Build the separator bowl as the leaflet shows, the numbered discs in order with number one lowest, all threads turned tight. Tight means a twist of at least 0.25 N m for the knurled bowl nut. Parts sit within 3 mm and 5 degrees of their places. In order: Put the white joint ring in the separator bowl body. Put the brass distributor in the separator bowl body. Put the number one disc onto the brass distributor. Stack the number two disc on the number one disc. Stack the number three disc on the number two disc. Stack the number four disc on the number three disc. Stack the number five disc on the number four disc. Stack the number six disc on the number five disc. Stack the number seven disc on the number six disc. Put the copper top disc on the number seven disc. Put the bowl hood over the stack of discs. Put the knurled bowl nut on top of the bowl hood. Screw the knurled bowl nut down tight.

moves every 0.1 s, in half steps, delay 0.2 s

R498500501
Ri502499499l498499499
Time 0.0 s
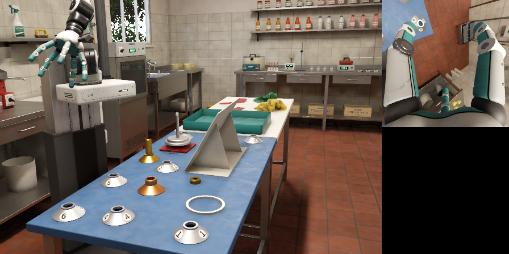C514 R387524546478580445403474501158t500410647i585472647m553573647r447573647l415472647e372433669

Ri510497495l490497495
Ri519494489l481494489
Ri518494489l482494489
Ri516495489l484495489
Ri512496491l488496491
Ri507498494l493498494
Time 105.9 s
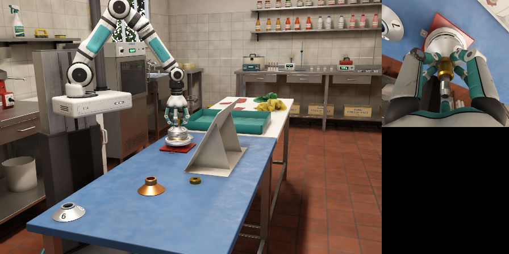C514 R479604688500600500433500426041t500471646i528491646m517523646r483522646l473491646e415463674

Rm501501500r499501500
Rt500499500i501500500l499499500
Rt500499500i502500500m501501500r499501500l499499500
Rt500497500i503499500m502503500r498503500l497499500
Rt500496500i503499500m502503500l496499500
Rr498503500
Rt500497500i502499500m501502500r498503500l497499500
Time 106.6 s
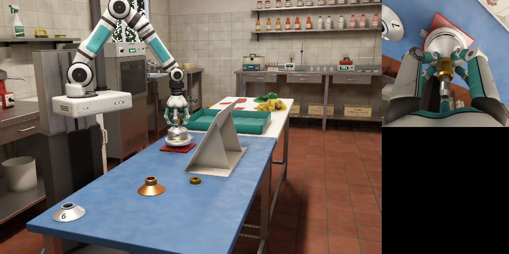C514 R479604688500600500433500426046t500469646i530490646m518525646r482524646l471490646e415463674

Rm501502500l498499500
Ri502499500r499502500l498499500
Ri502499501r500502501
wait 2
R498472501
R498446501
R497424499
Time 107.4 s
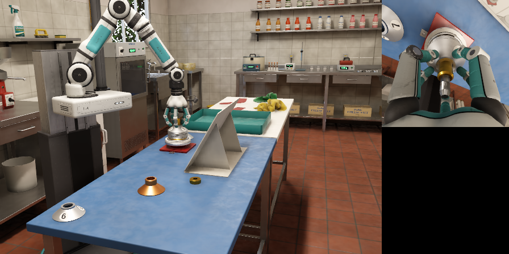C514 R479604688500600500433500426054t500465646i534489647m520528646r479529647l467489646e415463674

R497418497
R499424485499502498500
R499436466499508496500
R499452437502516487500
R500464407503524472500
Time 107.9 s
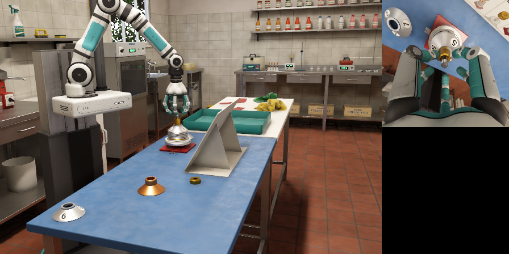C514 R479586687501600500433500426054t500465646i534489647m520528646r480529647l467489646e403456671

R496476389503528454500
R491486382500530445500
R488494379497530448500
R487502377496532457500
R485508376495532474500
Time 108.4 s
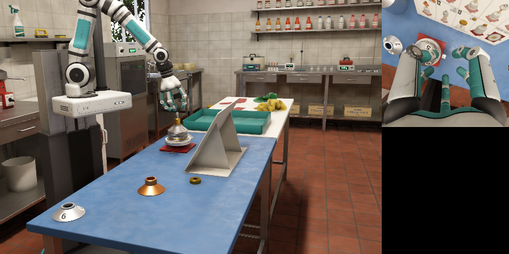C514 R479577659535594498422529444054t500465646i534489647m520528646r480529647l467489646e381449663

R480510382496530489500
R483508415498522494500
R486506452499512496500
R490504470497508497500
R488502472496506495500
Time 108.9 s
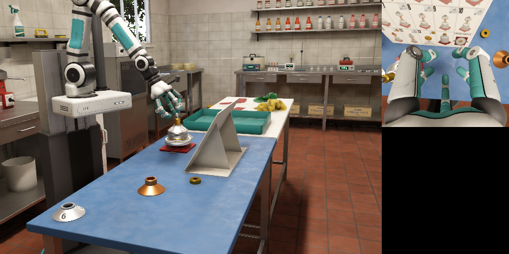C514 R476579632549586486417542464054t500465646i534489647m520528646r480529647l467489646e380449660

R490502472498506494500
R491502474499506496500
R490504476499506496500
R490502476498506494500
R489502474496506495500
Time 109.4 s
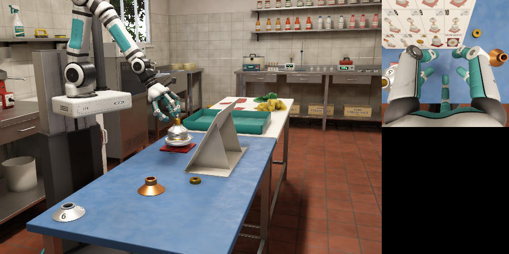C514 R475580626551584482416544467054t500465646i534489647m520528646r480529647l467489646e381449659

R491502474496506495500
R481506458496512495500
R465516423498522494500
R448526399499528496500
R436530393499530498500
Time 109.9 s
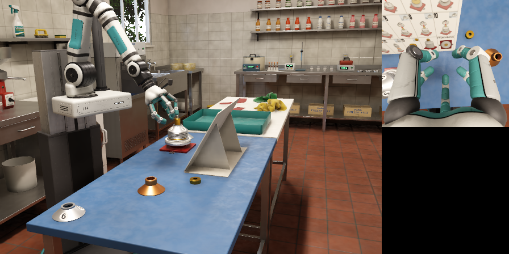C514 R472581617554581475416548474054t500465646i534489647m520528646r480529647l467489646e383449656

R428530396498532501500
R421532400498532501500
R419532405500532500500
R414532409500532500500
R412532410498532501500
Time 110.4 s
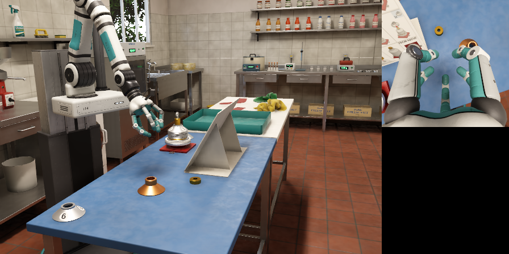C514 R456589592547580462413549495054t500465646i534489647m520528646r480529647l467489646e387451648

R409532413496532499500
R409532413496532499500
R411530412497532499500
R412528412497530499500
R412528412496528499500
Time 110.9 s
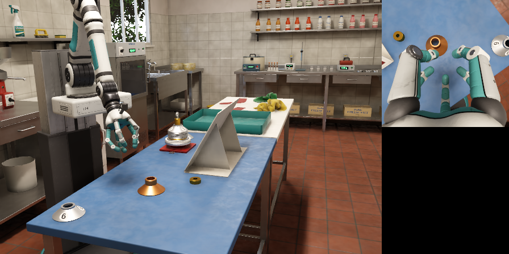C514 R433598567535579450415550520054t500465646i534489647m520528646r480529647l467489646e388456633

R416528409496528499500
R419526405498526501500
R422524404496524501500
R428522407496522499500
R435520415496518499500
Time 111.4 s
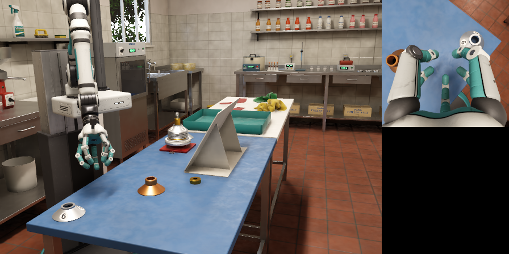C514 R411606542522578441424551540054t500465646i534489647m520528646r480529647l467489646e384463616

R447516427494514500500
R465512447494510500500
R481506469496506499500
R491500486
hold
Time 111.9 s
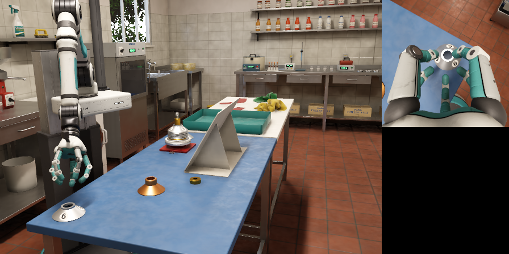C514 R395612520513575435431554548054t500465646i534489647m520528646r480529647l467489646e378473603

R498498501
hold
hold
R502504489511500502500
R506510475523500505500
R507512472534500505500
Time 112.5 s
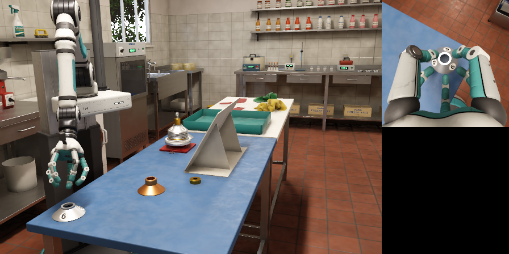C514 R394612519512575435431553549054t500465646i534489647m520528646r480529647l467489646e378473602

R505514477540500505500
R504514480542500507500
R503516484545500508500
R502520487548498509500
R502524489548498509500
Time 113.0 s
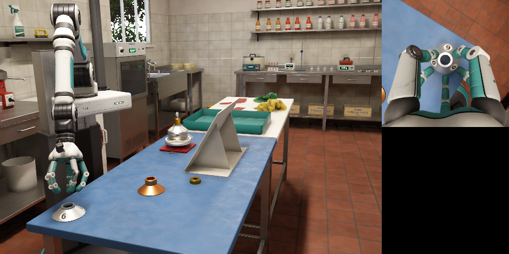C514 R396616513508592461429533562054t500465646i534489647m520528646r480529647l467489646e379478598

R502532493541500507500
R502536495529500505500
R501536497516500503500
R500530500
R499516503
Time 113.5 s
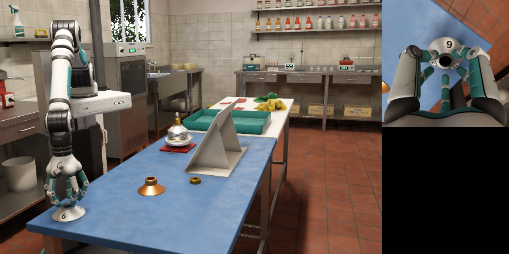C514 R396624510501600498427502568054t500465646i534489647m520528646r480529647l467489646e382494587

hold
hold
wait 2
R501498504
hold
hold
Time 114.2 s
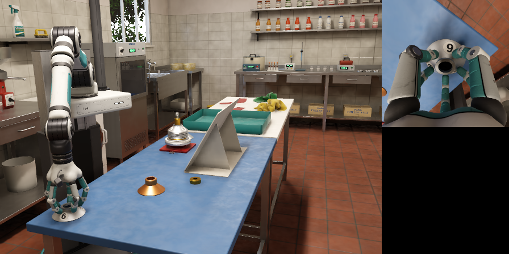C514 R396629510500600500427500568054t500465646i534489647m520528646r480529647l467489646e382498585

hold
Rt500502501i496501500m499498501r502497500l502501501
Rt500506501i493502500m497495501r504494500l506502501
Rt500509500i490503500m495493500r504494500l509503500
Rt500506500i495502500m497495500r503495500l506502500
Rt500502499i498501499m499498499r502498499l502501499
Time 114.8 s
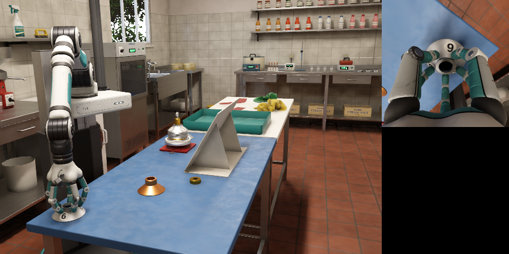C514 R397629510500600500427500568048t500468647i531489647m519526647r481526647l469490647e382498585

Rt500503498i494503497m496495497r504495497l506502497
R499490504t500504498i493503497m496494497r504494497l507503497
R499470504
R505452513495498498500m497496498
R513446531489496498500
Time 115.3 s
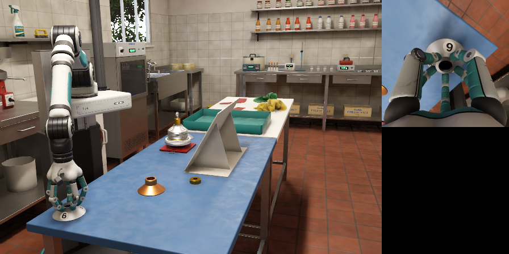C514 R397627510500600500427500568040t500472646i527491646m517523646r484523646l473491646e382497585

R521444550477496495500
R527444560466494493500
R529440571459492491500
R533434584461488490500
R540430596467486490500
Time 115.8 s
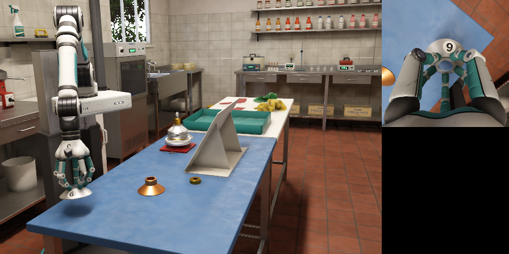C514 R402613521505598480425517563040t500473646i527491646m517523646r484523646l473491646e382479598

R544432603479486495500
R547438605490484497500
R549444606497480499500
R549448606500480500500
R549452610500478500500
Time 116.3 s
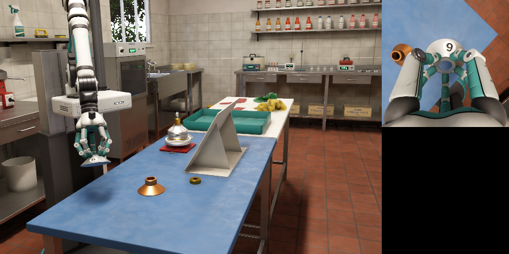C514 R415594549516590460418535545040t500473646i527491646m517523646r484523646l473491647e381455630

R551454611502476499500
R551456611504474501500
R553458611510472503500
R553462611513470508500
R553464611517466511500
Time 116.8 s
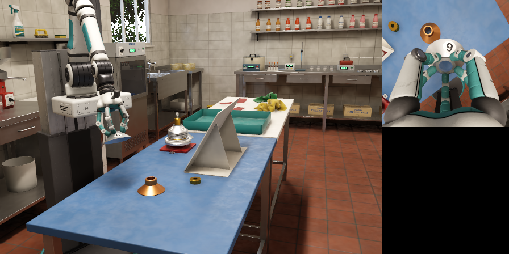C514 R428581579524591466409534526040t500473646i527491646m517523646r484523646l473491647e373448655

R555468610515464512500i495501498l506501497
R556470612514464510500
R554474615509462507500
R554476615506460504500
R552480615505460502500
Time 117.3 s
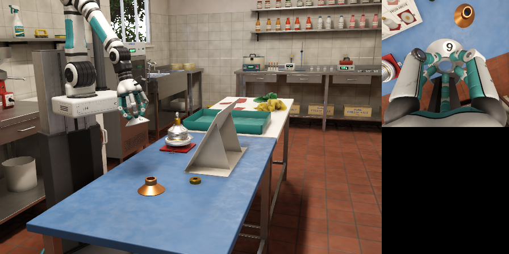C514 R443573610523596482403523498040t500473646i527491646m517523646r484523646l473491646e364448666

R554484615504460501500
R554488615501458497500
R554492615500458494500
R555496616501460491500
R555502616502462495500
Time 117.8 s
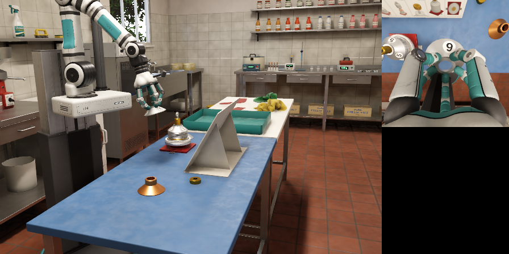C514 R457570641529595491411524462040t500473646i527491646m517523646r484523646l473491646e360448665

R557506616503462509500
R558510613503464522500
R557516609502468537500
R552518603499472545500
R545520586499478534500
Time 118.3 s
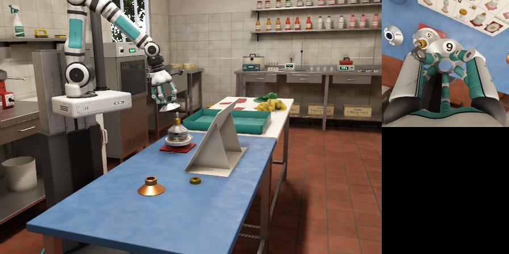C514 R470572669521598500424517437040t500473646i527491646m517523646r484523646l473491646e373448664

R534518569500484517500
R519510542500490506500
R508504523501494502500
hold
hold
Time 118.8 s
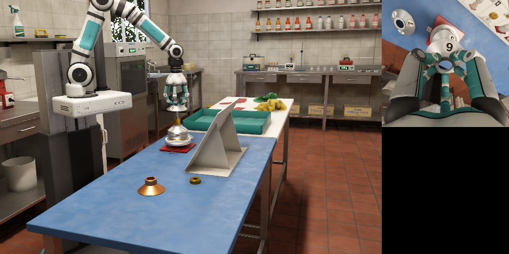C514 R479576688500600499433500426040t500472646i527491646m517523646r484523646l473491646e397453670

R500498500
hold
Rt500504498m498496498l505502498
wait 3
R497498497
R494498496
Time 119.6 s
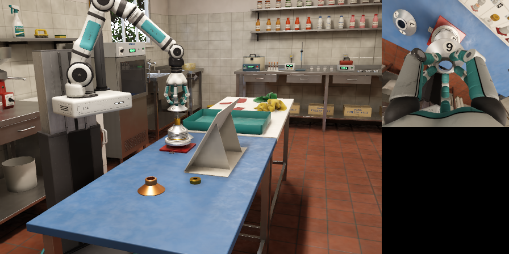C514 R479576689500600500434500425040t500473646i527491646m517523646r484523646l473491646e398454671

hold
hold
hold
R497518499
R496538499
R496550499
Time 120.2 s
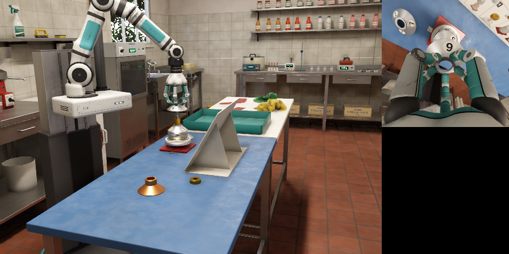C514 R479576688500600500434500425040t500473646i527491646m517523646r484523646l473491646e398454670

R497554499
R497556499
R497554499
R498550501
R498546501
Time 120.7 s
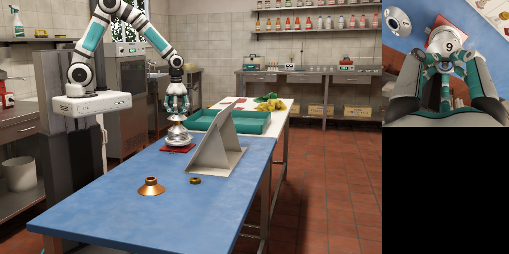C514 R479591688500600500434500425040t500473646i527491646m517523646r484523646l473491646e408458673

R497536499
R497526499
R497512499
hold
hold
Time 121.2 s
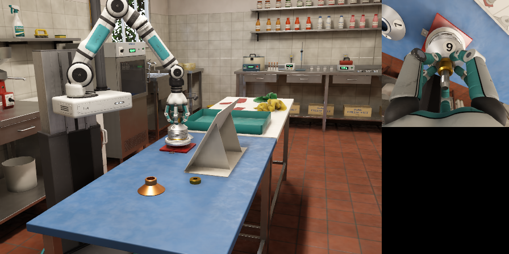C514 R479602688500600500434500425040t500473646i527491646m517523646r484523646l473491646e414462674

Rt500503499i496501499m498497499r501496499l504501499
Rt500501500i499500500m499499500r500499500l501500500
Rt500499500i501500500m500501500r500501500l499500500
Rr500501500
Rt500499500i501500500m501501500r499501500l499500500
Rt500499500i501499500r499501500l499500500
Rt500497500i503499500m502502500r498503500l497499500
